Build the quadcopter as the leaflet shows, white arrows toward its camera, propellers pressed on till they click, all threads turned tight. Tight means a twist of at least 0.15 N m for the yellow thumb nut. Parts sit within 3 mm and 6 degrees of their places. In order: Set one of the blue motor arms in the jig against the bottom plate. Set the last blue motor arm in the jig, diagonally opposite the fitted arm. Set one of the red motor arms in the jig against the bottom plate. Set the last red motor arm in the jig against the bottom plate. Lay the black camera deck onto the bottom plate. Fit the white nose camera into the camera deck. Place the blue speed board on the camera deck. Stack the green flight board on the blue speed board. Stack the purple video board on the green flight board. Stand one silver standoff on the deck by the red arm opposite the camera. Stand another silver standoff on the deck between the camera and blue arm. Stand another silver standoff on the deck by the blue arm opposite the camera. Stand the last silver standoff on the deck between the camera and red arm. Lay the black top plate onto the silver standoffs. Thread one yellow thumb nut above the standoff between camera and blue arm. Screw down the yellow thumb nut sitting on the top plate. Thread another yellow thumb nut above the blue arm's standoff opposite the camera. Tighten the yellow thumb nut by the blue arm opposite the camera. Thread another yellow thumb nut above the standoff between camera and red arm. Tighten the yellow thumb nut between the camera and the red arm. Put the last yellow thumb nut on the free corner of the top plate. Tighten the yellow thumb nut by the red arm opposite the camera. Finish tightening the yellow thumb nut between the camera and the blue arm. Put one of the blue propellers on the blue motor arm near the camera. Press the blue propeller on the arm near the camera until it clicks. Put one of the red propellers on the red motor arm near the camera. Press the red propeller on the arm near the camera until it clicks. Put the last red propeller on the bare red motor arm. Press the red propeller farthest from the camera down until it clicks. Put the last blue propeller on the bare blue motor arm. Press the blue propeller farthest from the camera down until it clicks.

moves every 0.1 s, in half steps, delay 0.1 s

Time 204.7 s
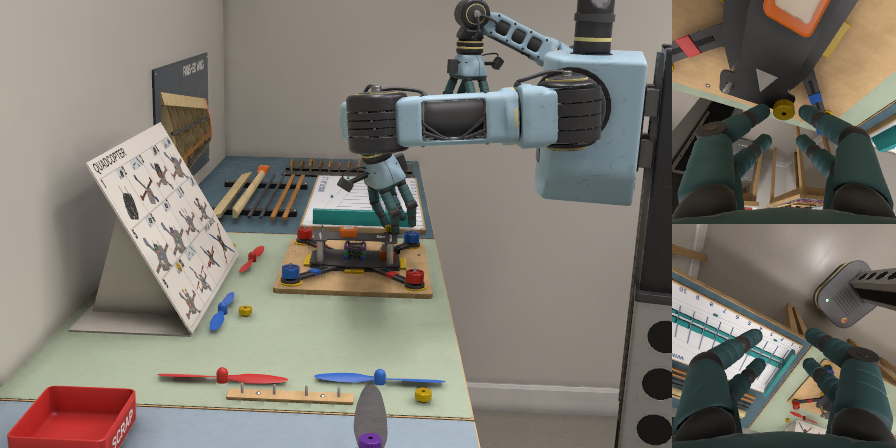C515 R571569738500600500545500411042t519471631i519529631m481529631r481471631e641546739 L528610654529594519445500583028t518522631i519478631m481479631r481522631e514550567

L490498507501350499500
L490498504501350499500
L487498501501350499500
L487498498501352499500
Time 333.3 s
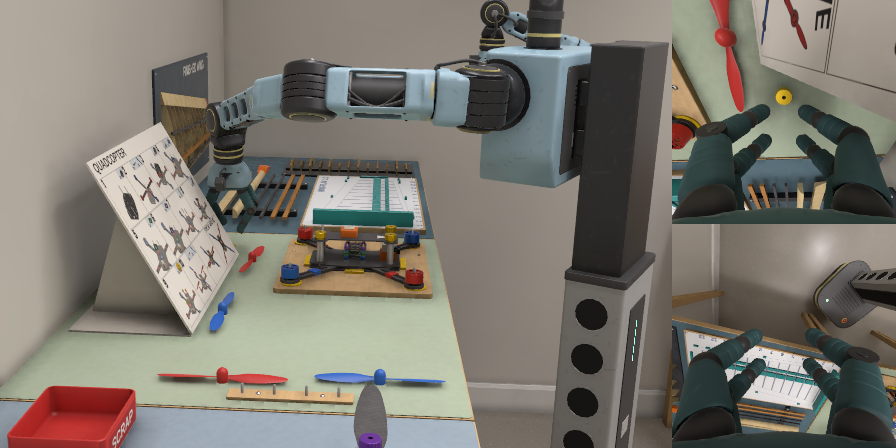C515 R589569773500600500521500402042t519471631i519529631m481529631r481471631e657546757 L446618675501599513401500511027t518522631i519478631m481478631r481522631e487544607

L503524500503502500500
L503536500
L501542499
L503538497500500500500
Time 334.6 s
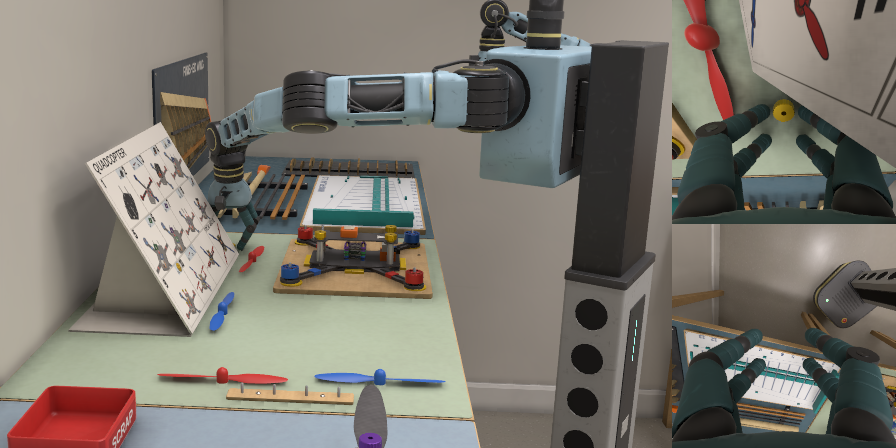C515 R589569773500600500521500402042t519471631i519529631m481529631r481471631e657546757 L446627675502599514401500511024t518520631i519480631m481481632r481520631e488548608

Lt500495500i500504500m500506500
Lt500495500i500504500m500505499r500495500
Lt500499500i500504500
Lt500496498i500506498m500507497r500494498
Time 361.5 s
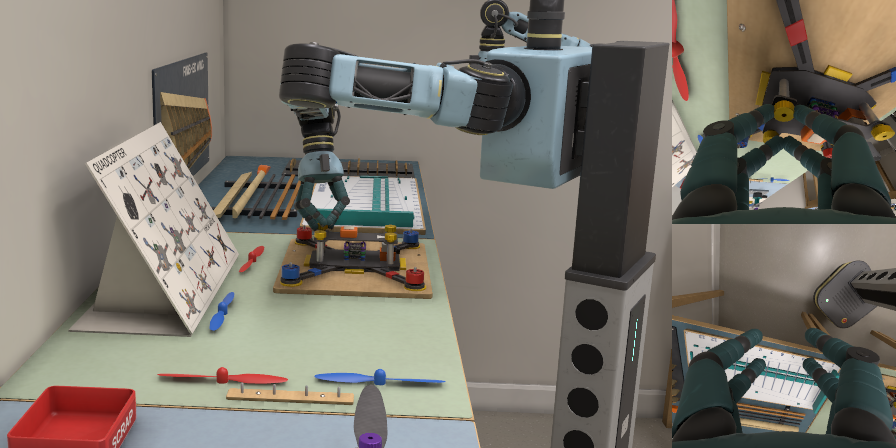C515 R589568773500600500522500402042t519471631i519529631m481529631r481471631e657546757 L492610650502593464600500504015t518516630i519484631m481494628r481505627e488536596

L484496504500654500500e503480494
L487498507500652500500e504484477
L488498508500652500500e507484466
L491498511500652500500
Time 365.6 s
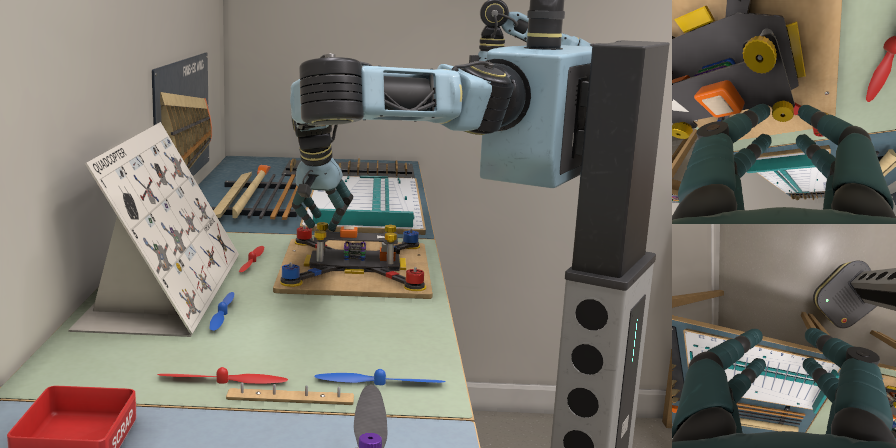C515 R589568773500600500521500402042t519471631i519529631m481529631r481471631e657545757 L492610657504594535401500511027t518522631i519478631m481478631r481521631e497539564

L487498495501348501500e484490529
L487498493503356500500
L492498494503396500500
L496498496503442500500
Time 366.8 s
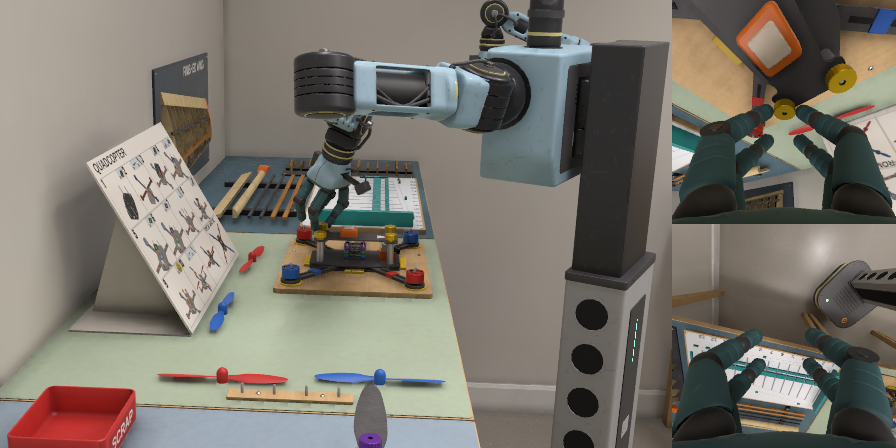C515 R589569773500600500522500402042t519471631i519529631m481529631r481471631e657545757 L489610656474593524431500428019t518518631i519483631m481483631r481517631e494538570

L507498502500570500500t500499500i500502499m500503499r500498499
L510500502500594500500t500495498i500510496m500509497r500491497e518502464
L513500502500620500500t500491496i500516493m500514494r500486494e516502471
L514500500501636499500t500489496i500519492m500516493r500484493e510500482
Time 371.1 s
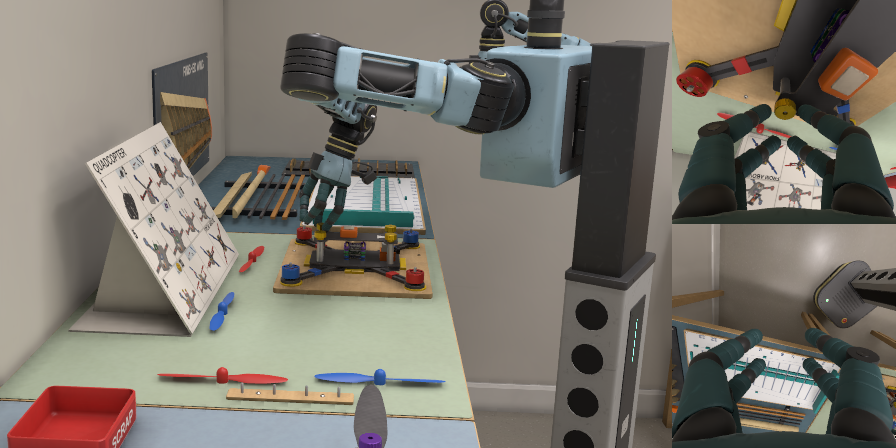C515 R589569773500600500522500402042t519471631i519529631m481529631r481471631e657545757 L489610651470593480555500417025t519521630i519479631m481486628r481514628e488533592

L513500488500350500500m500493503r500507503
L514500492499350501500m500495502r500505502
L516498493499350501500r500503501
L516498496499350501500m500498500
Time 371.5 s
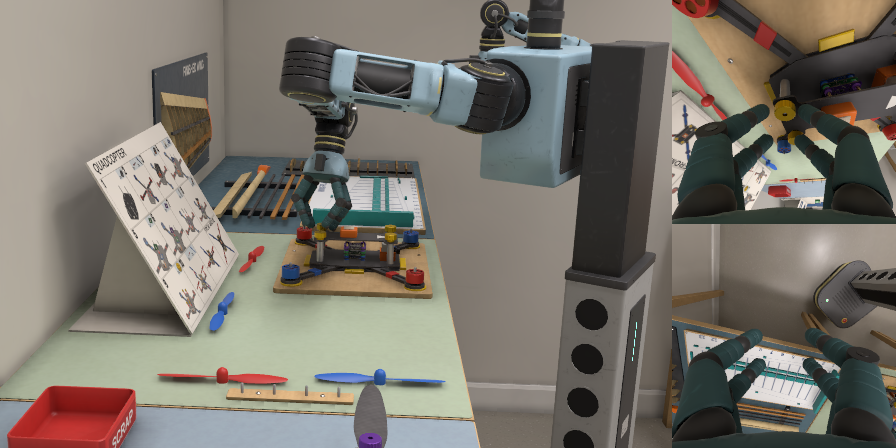C515 R589569774500600500521500402042t519471631i519529631m481529631r481471631e657546757 L492610650496593464599500488028t519522631i519478631m481479631r481521631e488535597

L517498501500350500500e499516479
L514500503500348500500r500501500e502508465
L514500506500348500500
L511500509500348500500
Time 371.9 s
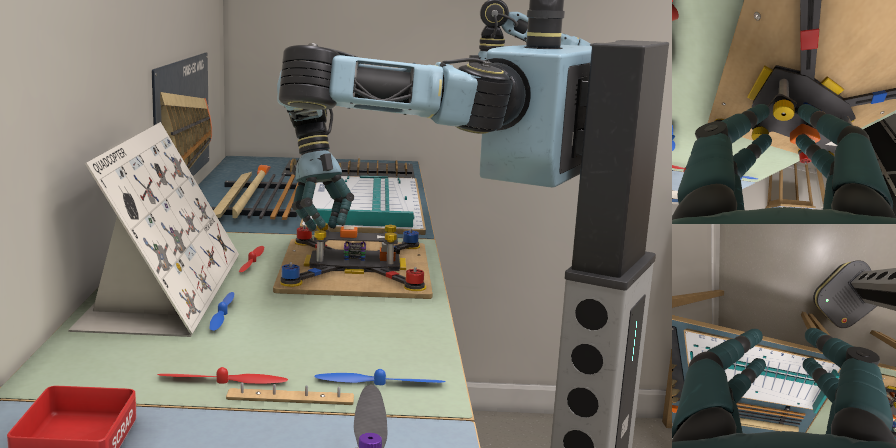C515 R589569773500600500522500402042t519471631i519529631m481529631r481471631e657546757 L495610651525593474573500568028t519522631i519477631m481478631r481522631e488537592

L508498512500350500500
L504498513500350500500
L501498513500350500500e521502426
L498500513500350500500
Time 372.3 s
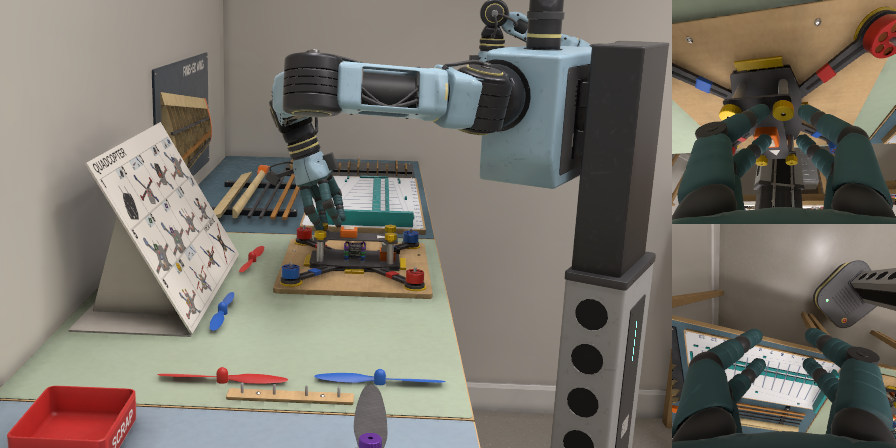C515 R589568773500600500522500402042t519471631i519529631m481529631r481471631e657546757 L496610654535593502495500600028t519522631i519478631m481478631r481522631e490539580

L497500511500348500500
L493500510500348500500
L490498510500348500500
L489498505501350499500e525498454
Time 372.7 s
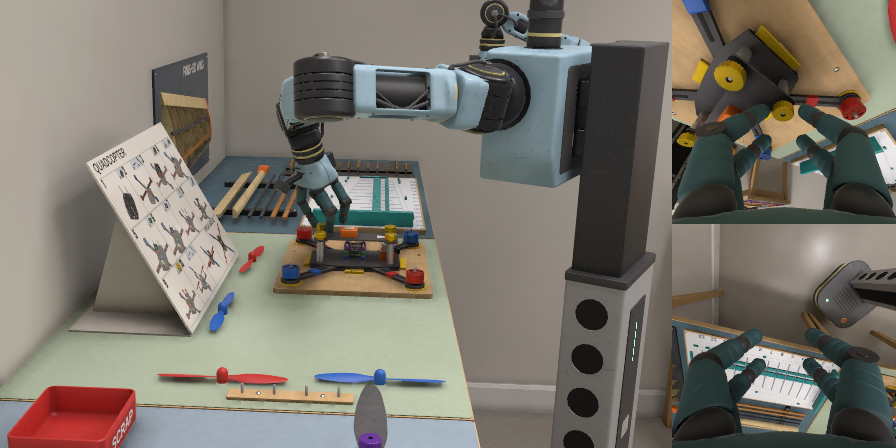C515 R589568773500600500522500402042t519471631i519529631m481529631r481471631e657545757 L494610657521594528420500561028t519522631i519478631m481478631r481522631e495539568

L487498504501350499500e518494469
L487498501503348500500
L487498498503348500500
L487498495503348500500
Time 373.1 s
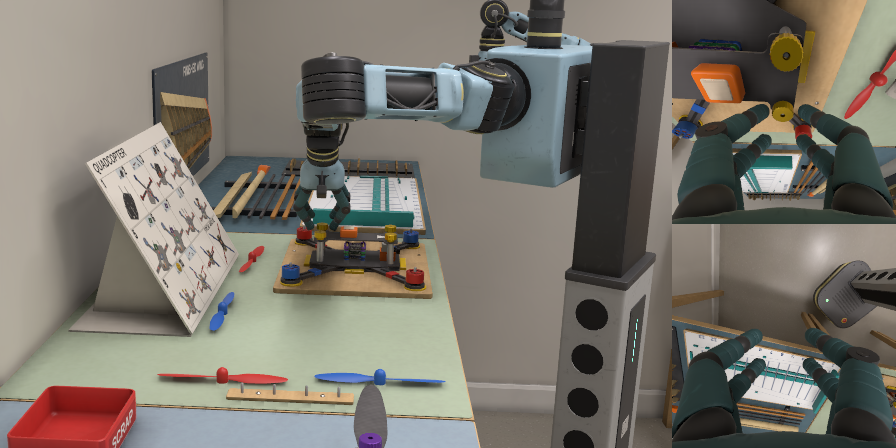C515 R589568773500600500522500402042t519471631i519529631m481529631r481471631e657545757 L491610657492594534402499479028t519522631i519478631m481478631r481522631e497539564

L487498493501356501500e475488546
L492498494501396501500
L494498497501442501500
hold
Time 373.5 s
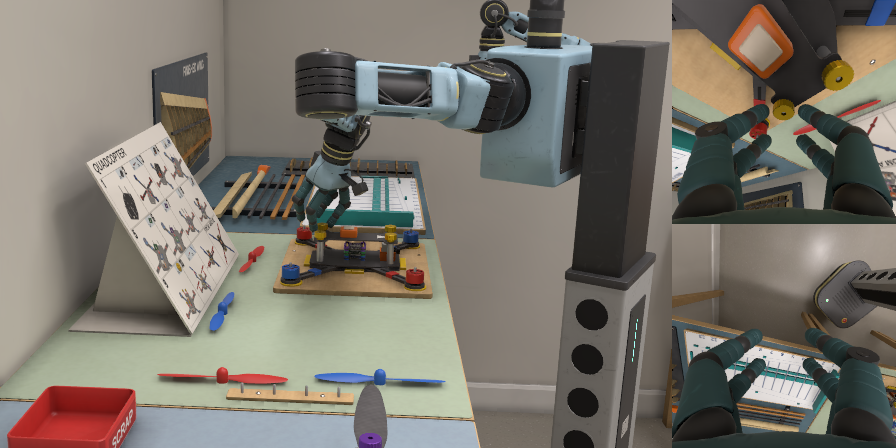C515 R589569774500600500522500402042t519471631i519529631m481529631r481471631e657545757 L489610656472593523436500423028t519522631i519478631m481478631r481522631e494537571

L500498497
hold
hold
L501500499500504500500t500494500i500505500m500505500r500495500
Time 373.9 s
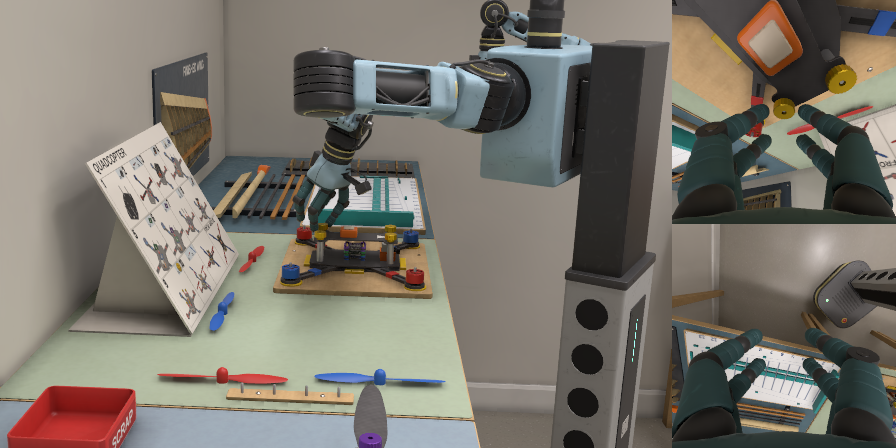C515 R589568773500600500522500402042t519471631i519529631m481529631r481471631e657545757 L489610656472593522437500422028t519522631i519478631m481478631r481522631e494537571

L501500499500510500500
L504500499500524500500t500494500i500505500
L504498499501542499500t500499500i500505500m500504500r500495500
L507498502501570499500t500496498i500505498m500504498r500496498
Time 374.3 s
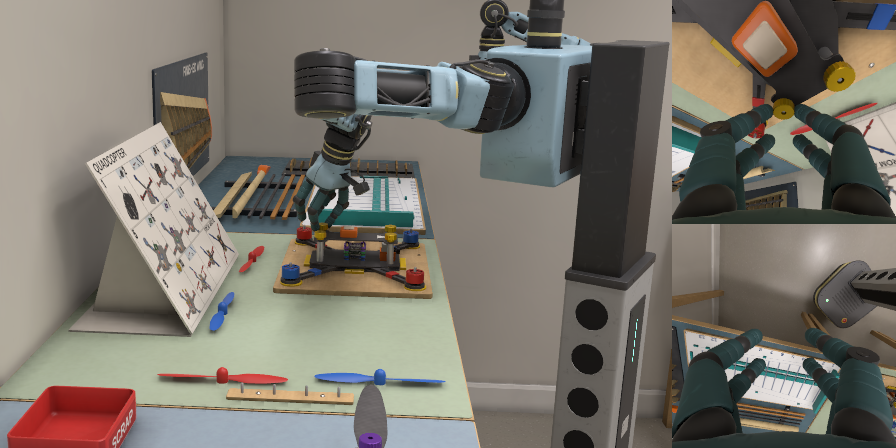C515 R589569773500600500522500402042t519471631i519529631m481529631r481471631e657545757 L489610656475593525428500430019t519517632i519482631m481483631r481517631e495538569

L510500502501594499500t500491496i500512495m500511496r500489496
L513500502500616500500t500486494i500519491m500517492r500484492
L514498500500630500500r500486494e509500486
L516498499501638501500t500487495i500519492m500510496r500490496e500496503
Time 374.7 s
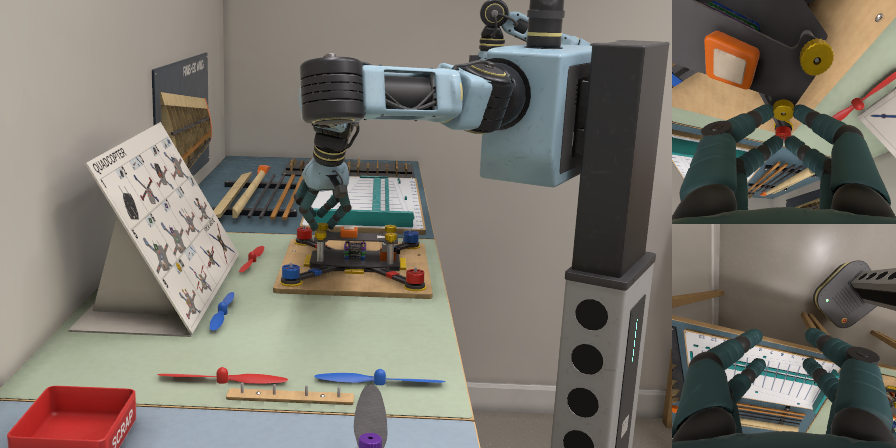C515 R589569773500600500521500402042t519471631i519529631m481529631r481471631e657545757 L492610657498594535400500493016t519515630i519483631m481494626r481506626e497539564

L514498498503642500500r500493497
L514498495503642500500
L513498490501642499500
L512498489501642499500
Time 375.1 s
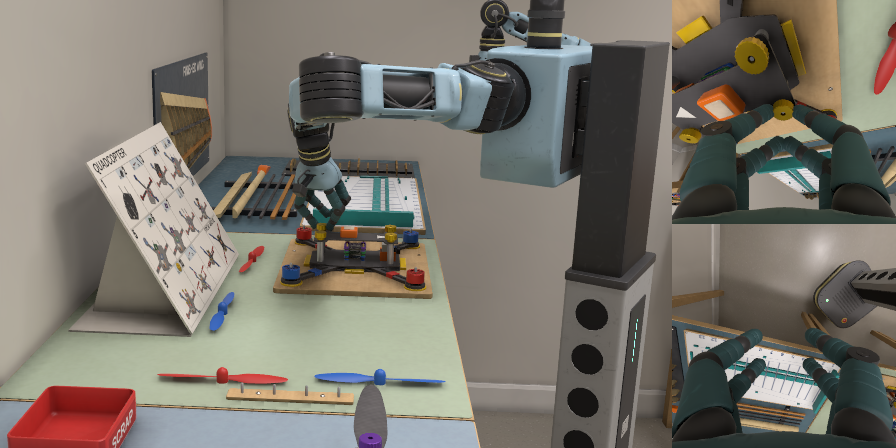C515 R589568773500600500521500402042t519471631i519529631m481529631r481471631e657545757 L494610657521594528419500559016t519515630i519483631m481494627r481506627e495539568

L509498486501642499500e471494566
L508496485501642499500
L505496485503636500500
L502498487500598500500
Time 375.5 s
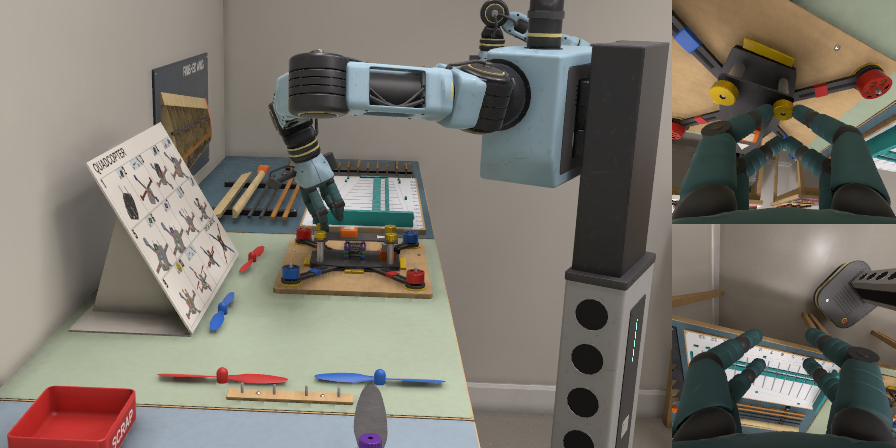C515 R589569773500600500521500402042t519471631i519529631m481529631r481471631e657546757 L496610654536593504487500599016t519515630i519483631m481494627r481506627e491538579

L500498492500554500500
hold
L500498497
hold
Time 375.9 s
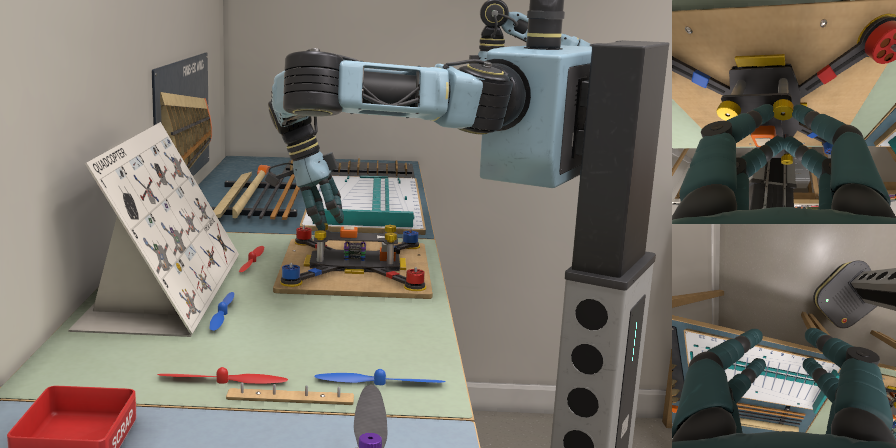C515 R589569773500600500522500402042t519471631i519529631m481529631r481471631e657546757 L496610653536593496510500599016t519515630i519483631m481494627r481506627e489538583

L500498497501500501500
hold
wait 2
L500498497500496500500t500494498i500510496m500504498r500496498
L500498500500488500500t500501500i500501500m500501500r500501500
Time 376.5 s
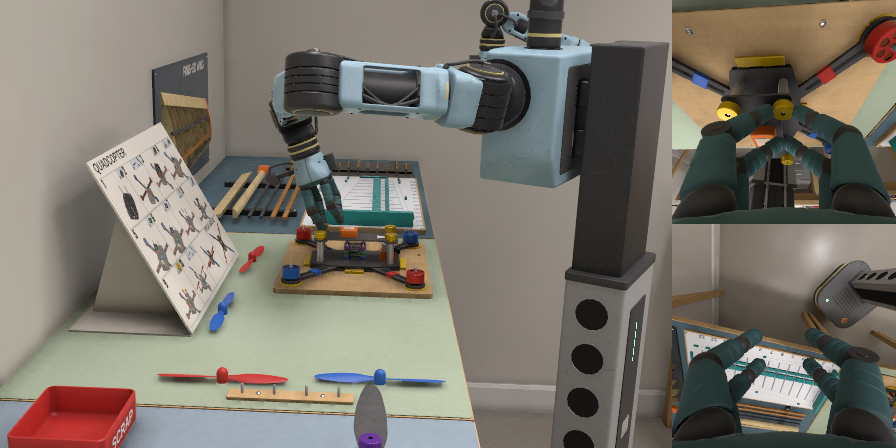C515 R589569773500600500521500402042t519471631i519529631m481529631r481471631e657546757 L496610653536593496510500599016t519515630i519483631m481494627r481506627e490538582

L500498500500474500500t500502500i500498500m500498500r500502500
L500498503500456500500t500504500i500496500m500496500r500504500
L500498506500430500500t500504500i500496500m500495500r500504500
L498500507500406500500t500503500e517498451
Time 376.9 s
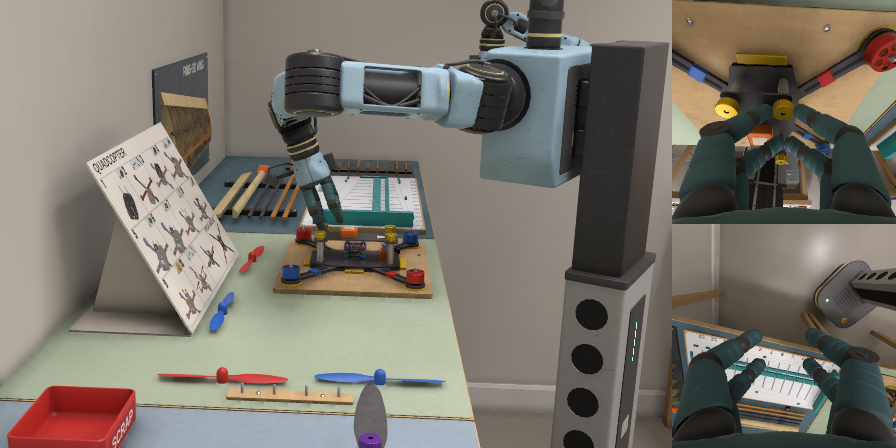C515 R589569773500600500522500402042t519471631i519529631m481529631r481471631e657546757 L496610654536593504488500599023t519519631i519479631m481491627r481510627e490539579

L497500508500382500500t500502500i500499500m500492502r500507502
L494500508501368501500m500491503r500508503
L491498508500358500500t500501500m500491503r500509503
L490498507500356500500m500493502
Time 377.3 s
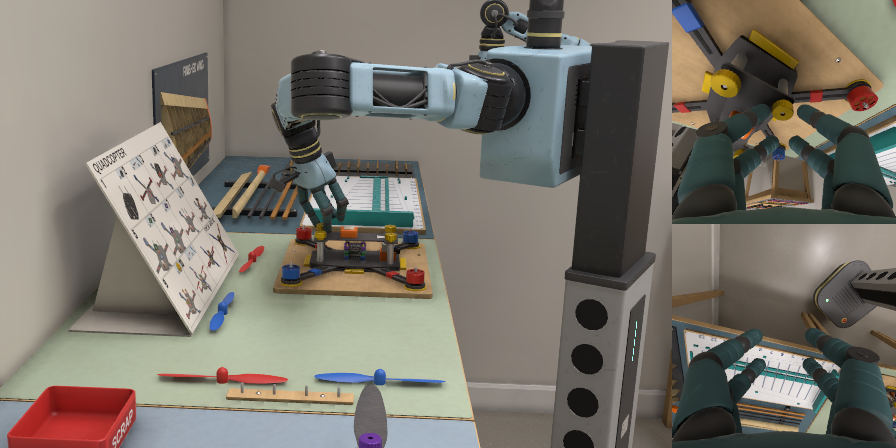C515 R589568773500600500522500402042t519471631i519529631m481529631r481471631e657546757 L495610656526594524433500574026t519521631i519478631m481484629r481516629e495539569

L489498505500354500500e521496461
L489498502500354500500r500503501e512492481
L487498501503354500500e503492497
L487498498503354500500e491492517
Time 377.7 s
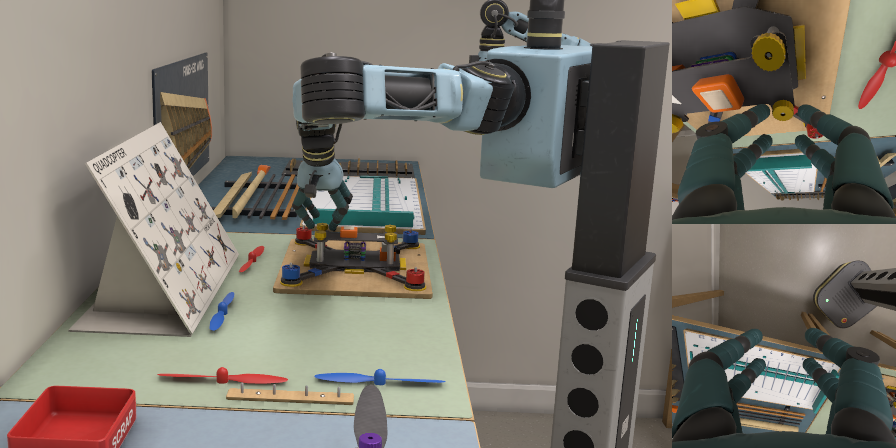C515 R589568773500600500521500402042t519471631i519529631m481529631r481471631e657545757 L492610657500594535400500500027t519521631i519478631m481479630r481521631e497538564

L487498493503352500500e482492539
L489498491501360501500e473490553
L492498494501398501500
hold
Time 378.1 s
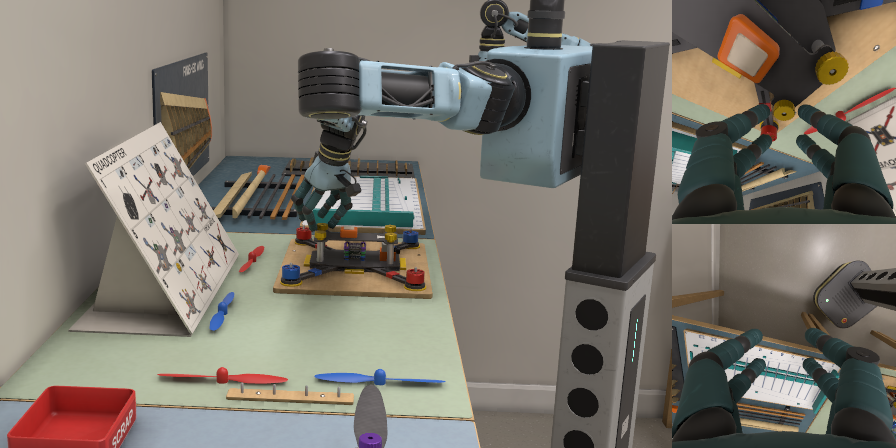C515 R589568773500600500521500402042t519471631i519529631m481529631r481471631e657545757 L489610656474594524431500428027t519521631i519478631m481479631r481522631e494537571

hold
hold
L502498496
hold
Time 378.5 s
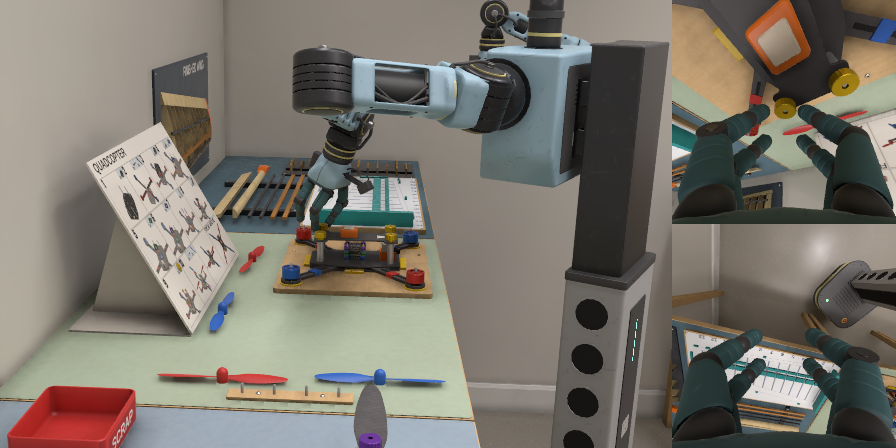C515 R589569773500600500522500402042t519471631i519529631m481529631r481471631e657545757 L489610656471593520443500418027t519521631i519478631m481479631r481522631e493537572

Lt500490500i500510500m500509500r500490500
L501500499500504500500t500492498i500513496m500512497r500487496
L501500499501510501500t500497500i500504500m500503500r500496500
L503500497501516501500t500502500m500503501r500496501
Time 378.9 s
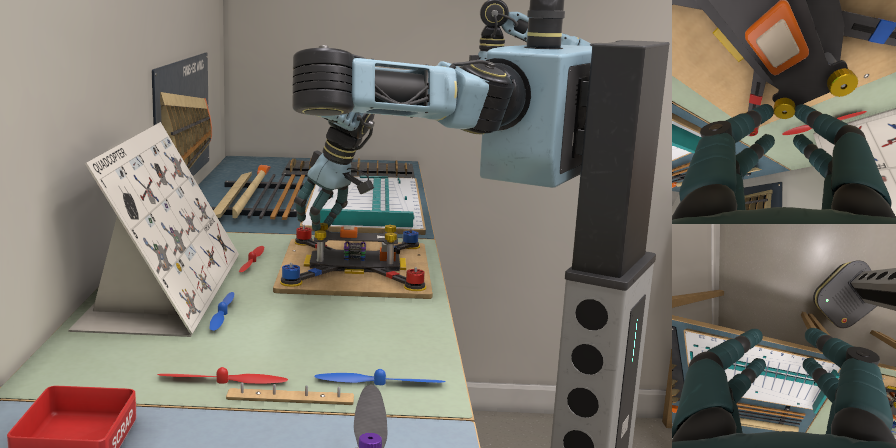C515 R589569773500600500522500402042t519471631i519529631m481529631r481471631e657545757 L489610656471593521442500419017t519517631i519483631m481486630r481514630e493537572

L503500497500522500500t500494498i500510497m500507498r500493498
L503500497500530500500t500480491i500530484m500527486r500473485
L503500500500542500500t500469482i500544468m500540470r500461469
L506498500501560499500t500468480i500546463m500536469r500464469
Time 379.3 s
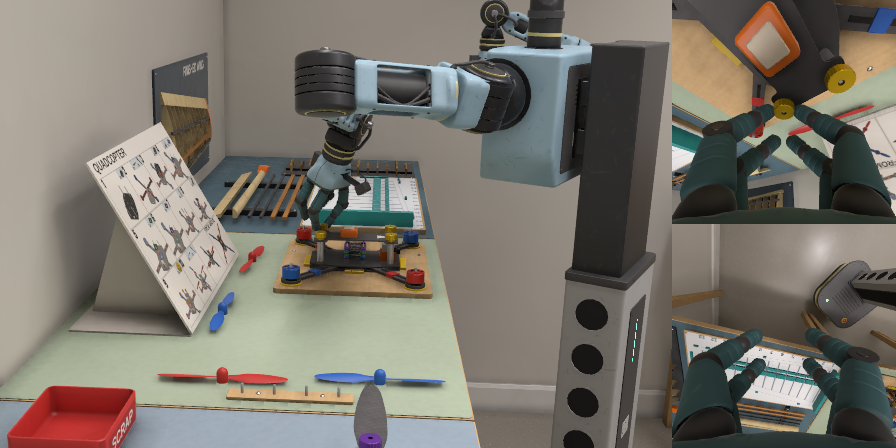C515 R589569773500600500521500402042t519471631i519529631m481529631r481471631e657545757 L489610656475593525429500430014t519515630i519484631m481495627r481505627e495537569

L507498502501572499500i500546463
L510498502500578500500e514500474
L510498502500580500500t500470482i500546462e509496483
L510498499500582500500
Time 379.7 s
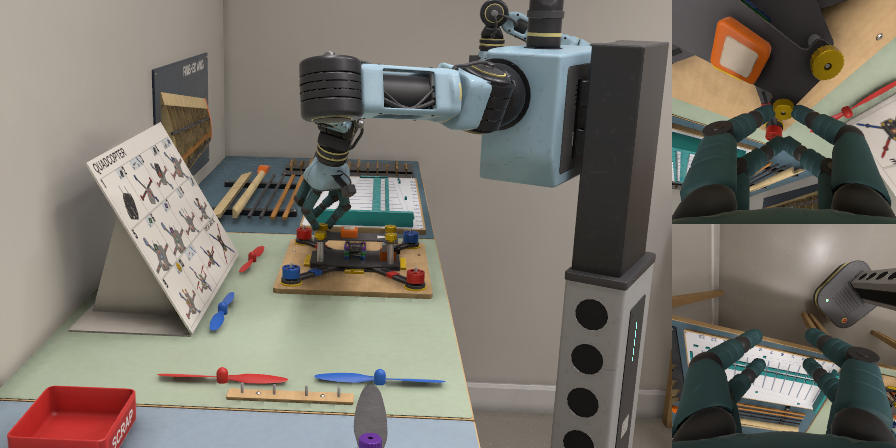C515 R589569773500600500521500402042t519471631i519529631m481529631r481471631e657545757 L490610657486593533408500460014t519515629i519484631m481495627r481504627e497538565

L510498499500582500500
L510498496501582501500
L510498496501582501500
L509498495500582500500
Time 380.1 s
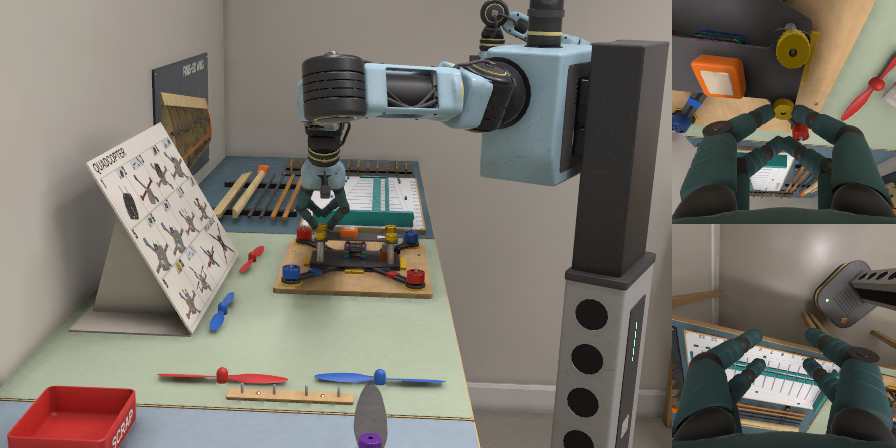C515 R589569773500600500521500402042t519471631i519529631m481529631r481471631e657545757 L492610657502593536400500506014t519515629i519484631m481495627r481504627e497538564

L509498495500582500500
L507498493500582500500
L509498492500582500500e485496528
L507498490500582500500e483492535
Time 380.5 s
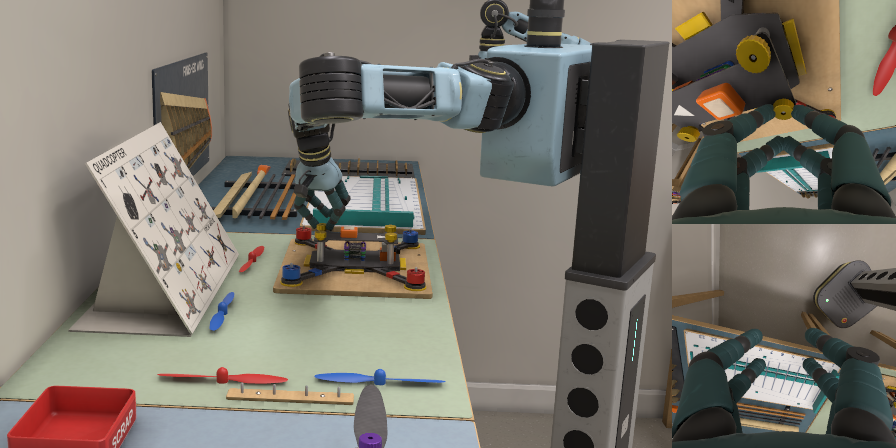C515 R589569773500600500521500402042t519471631i519529631m481529631r481471631e657545757 L494610657518593531413500550014t519515629i519484631m481495627r481504627e495539567

L507498490500582500500
L506498489500582500500
L505496490500582500500
L503498489500582500500
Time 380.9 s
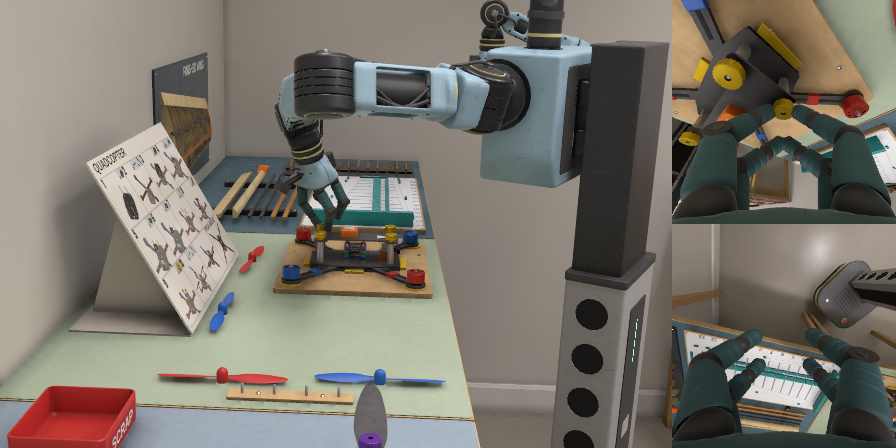C515 R590569774500600500521500402042t519471631i519529631m481529631r481471631e657546757 L496610656531593519445500584014t519515629i519484631m481495627r481504627e493538573

L502498487500580500500
L500498489501578501500
L500500497500490500500
hold
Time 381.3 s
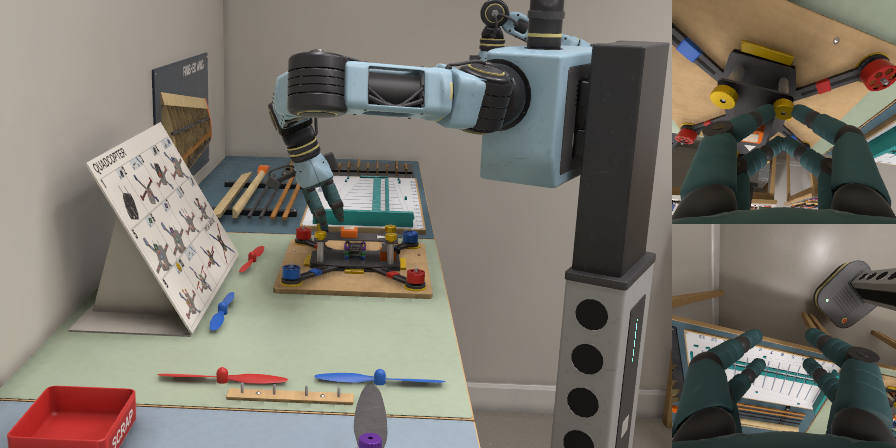C515 R590569774500600500522500402042t519471631i519529631m481529631r481471631e657546757 L496610654536593505486500599014t519515629i519484631m481495627r481504627e491538578

L499498501
hold
hold
hold
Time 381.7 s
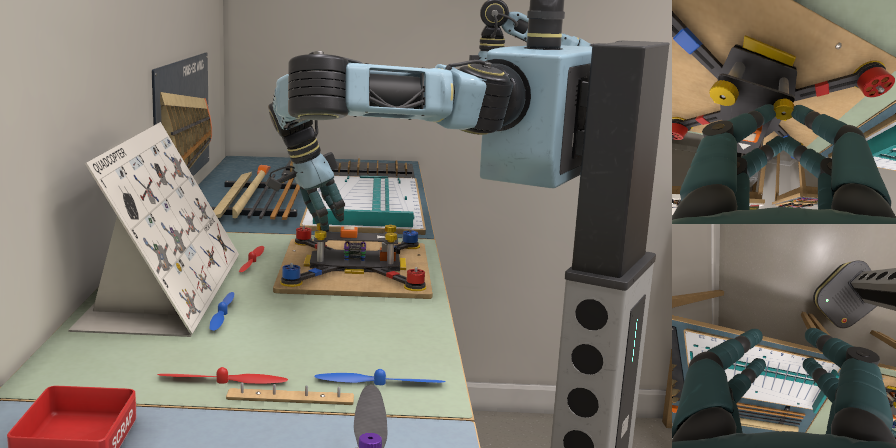C515 R589568773500600500521500402042t519471631i519529631m481529631r481471631e657546757 L496610655535593511468501595014t519515629i519485630m481495627r481504627e491539576

hold
L500498497501508501500
L499498496501518501500
L500498494501526501500
